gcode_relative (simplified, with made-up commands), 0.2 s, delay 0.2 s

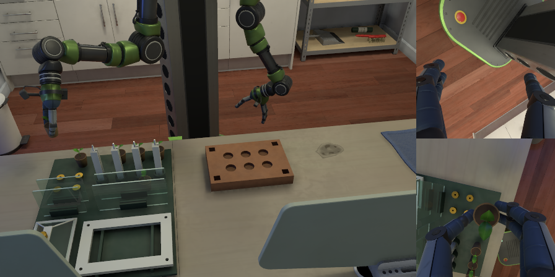R 202 -675 931, -3 -26 -96, -99 14 0, 29, tips 0 -23 145, 12 23 146, -12 23 146. L 78 217 562, -28 -19 -94, -77 -53 34, 126, tips 0 75 145, 12 -74 147, -12 -74 147. Base. Camera 1281 -737 1640, -67 39 -63, 53 85 -3

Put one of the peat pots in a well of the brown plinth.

T1 G91 G1 X20.4 Y40.3 Z4.0 A0.0 B-0.2 C4.9 S14.7
